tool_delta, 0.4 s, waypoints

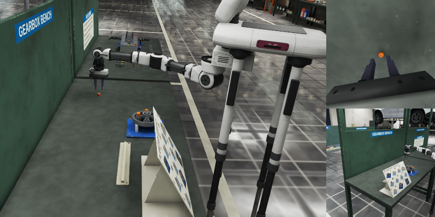R -353 732 1902, 1 100 0, -100 1 6, 31. Base. Camera 786, 3 41 91, 100 -7 0

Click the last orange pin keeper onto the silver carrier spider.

R501501545
